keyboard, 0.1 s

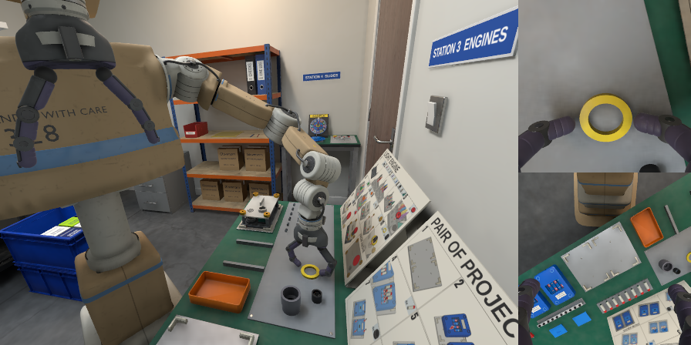R -227 59 319, 0 100 0, 75 0 66, 126, tips 0 -74 146, 0 74 147. L 111 495 530, 0 100 0, 82 0 -57, 54, tips 0 35 134, 0 -35 134. Base. Camera 1287, -2 34 94, 100 7 0

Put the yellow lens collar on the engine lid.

L> f1
